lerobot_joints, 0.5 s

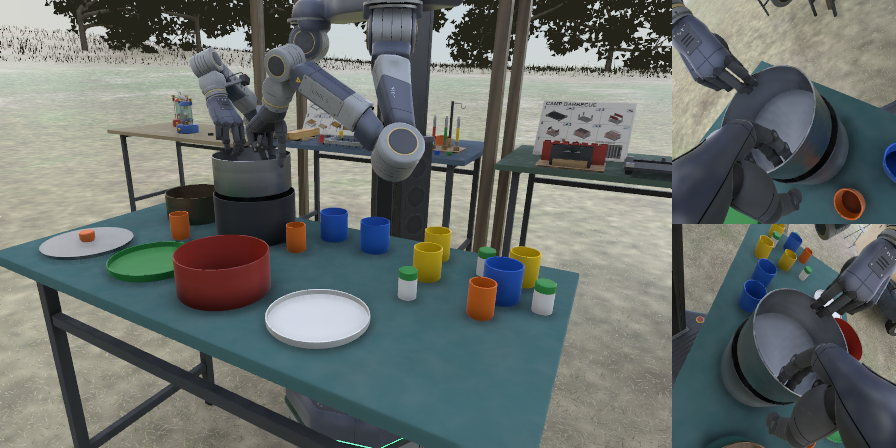R joints 42 38 -57 109 67 -111 -55, 366 -126 215, 3 -15 -99, -18 97 -15, 30, tips 15 24 124, 23 69 125, 7 69 125, -10 40 66, -22 39 60. L joints 54 41 -77 122 63 -96 -26, 327 96 216, -3 14 -99, -17 98 15, 29, tips 15 -24 124, 25 -69 125, 6 -69 125, -10 -40 66, -21 -39 60. Torso joints 678. Base. Camera 724 1114 426, -46 -83 -32, -88 48 0
{"right_j1.pos": 42.5, "right_j2.pos": 37.8, "right_j3.pos": -56.8, "right_j4.pos": 108.5, "right_j5.pos": 66.7, "right_j6.pos": -110.7, "right_j7.pos": -54.7, "right_grip.pos": 32, "right_thumb_x.pos": 15.2, "right_thumb_y.pos": 24.1, "right_thumb_z.pos": 123.9, "right_index_x.pos": 23.2, "right_index_y.pos": 69.4, "right_index_z.pos": 125.3, "right_middle_x.pos": 6.5, "right_middle_y.pos": 69.4, "right_middle_z.pos": 125.0, "right_ring_x.pos": -10.2, "right_ring_y.pos": 40.3, "right_ring_z.pos": 65.8, "right_little_x.pos": -21.6, "right_little_y.pos": 39.1, "right_little_z.pos": 59.7, "left_j1.pos": 54.5, "left_j2.pos": 41.0, "left_j3.pos": -77.1, "left_j4.pos": 122.4, "left_j5.pos": 63.0, "left_j6.pos": -96.5, "left_j7.pos": -25.7, "left_grip.pos": 31, "left_thumb_x.pos": 15.2, "left_thumb_y.pos": -24.1, "left_thumb_z.pos": 123.9, "left_index_x.pos": 24.6, "left_index_y.pos": -68.5, "left_index_z.pos": 125.1, "left_middle_x.pos": 6.5, "left_middle_y.pos": -68.6, "left_middle_z.pos": 125.3, "left_ring_x.pos": -10.0, "left_ring_y.pos": -39.9, "left_ring_z.pos": 65.6, "left_little_x.pos": -21.5, "left_little_y.pos": -38.9, "left_little_z.pos": 59.9, "t1.pos": 677.5, "forward.pos": 0.0, "left.pos": 0.0, "turn_left.pos": 0.0}

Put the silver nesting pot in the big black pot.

{"right_j1.pos": 56.2, "right_j2.pos": 33.9, "right_j3.pos": -76.4, "right_j4.pos": 102.7, "right_j5.pos": 60.3, "right_j6.pos": -97.5, "right_j7.pos": -64.5, "right_grip.pos": 16, "right_thumb_x.pos": 15.3, "right_thumb_y.pos": 24.0, "right_thumb_z.pos": 123.9, "right_index_x.pos": 20.7, "right_index_y.pos": 42.6, "right_index_z.pos": 115.3, "right_middle_x.pos": 6.0, "right_middle_y.pos": 57.3, "right_middle_z.pos": 120.7, "right_ring_x.pos": -10.2, "right_ring_y.pos": 40.4, "right_ring_z.pos": 65.7, "right_little_x.pos": -21.1, "right_little_y.pos": 39.9, "right_little_z.pos": 59.5, "left_j1.pos": 71.9, "left_j2.pos": 31.5, "left_j3.pos": -97.1, "left_j4.pos": 115.9, "left_j5.pos": 51.0, "left_j6.pos": -87.5, "left_j7.pos": -39.5, "left_grip.pos": 15, "left_thumb_x.pos": 15.3, "left_thumb_y.pos": -24.0, "left_thumb_z.pos": 123.9, "left_index_x.pos": 20.6, "left_index_y.pos": -47.4, "left_index_z.pos": 118.1, "left_middle_x.pos": 5.5, "left_middle_y.pos": -53.6, "left_middle_z.pos": 119.3, "left_ring_x.pos": -10.1, "left_ring_y.pos": -39.9, "left_ring_z.pos": 65.6, "left_little_x.pos": -21.2, "left_little_y.pos": -38.9, "left_little_z.pos": 60.0, "t1.pos": 676.8, "forward.pos": 0.0, "left.pos": 0.0, "turn_left.pos": 0.0}
